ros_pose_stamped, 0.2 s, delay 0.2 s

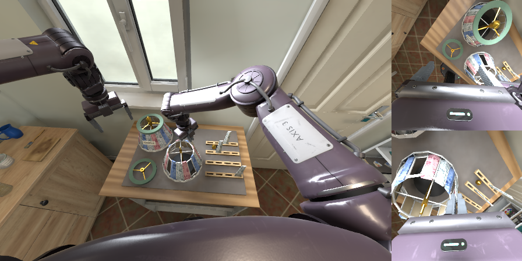R 545 -26 216, 5 -21 -98, 56 -81 20, 4. L 533 283 400, 0 0 -100, 49 -87 0, 110. Base. Camera 133 -6 805, 62 -7 -78, -11 -99 0
right_pose: {position: {x: 0.5448, y: -0.0262, z: 0.2162}, orientation: {x: 0.951, y: 0.291, z: -0.008, w: 0.107}}
right_gripper: {position: 0.0041}
left_pose: {position: {x: 0.5327, y: 0.2829, z: 0.3998}, orientation: {x: 0.967, y: 0.253, z: 0.000, w: 0.000}}
left_gripper: {position: 0.1100}
base: {forward: 0.0000, left: 0.0000, turn_left: 0.000}

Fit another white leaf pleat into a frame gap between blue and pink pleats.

right_pose: {position: {x: 0.5383, y: -0.0274, z: 0.2059}, orientation: {x: 0.949, y: 0.295, z: 0.025, w: 0.113}}
right_gripper: {position: 0.0000}
left_pose: {position: {x: 0.5327, y: 0.2831, z: 0.3997}, orientation: {x: 0.967, y: 0.253, z: -0.001, w: 0.000}}
